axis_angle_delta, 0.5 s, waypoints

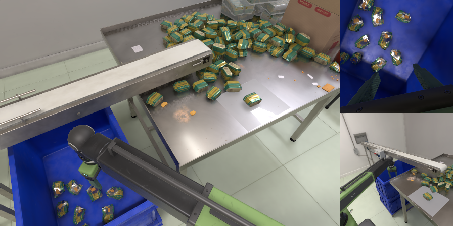R 771 229 556, 0 0 -100, 50 -87 0, 80. Camera 361 255 1327, 47 -41 -78, -66 -75 -1

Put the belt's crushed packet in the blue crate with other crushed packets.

position: 0.0 0.0 5.8
